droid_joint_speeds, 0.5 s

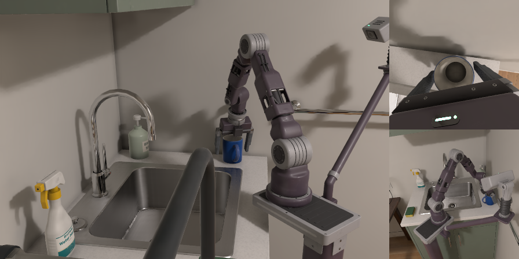R joints 12 33 -1 118 -21 11 32, 536 -154 957, 31 -14 -94, -41 -91 0, 110. Camera -534 775 1520, 78 -54 -32, -58 -82 -2

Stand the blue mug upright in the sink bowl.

[0.00, 0.00, 0.00, 0.00, 0.00, 0.00, 0.00, 0.40]
